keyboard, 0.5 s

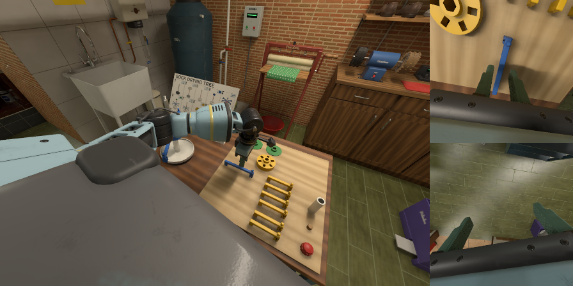R 517 227 -85, 0 100 1, 15 -1 99, 110. L 124 519 432, 0 100 0, -51 0 -86, 28. Base. Head 39 44. Camera 1424, 0 69 72, 100 0 0

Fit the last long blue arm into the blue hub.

L> a7 f32 w3
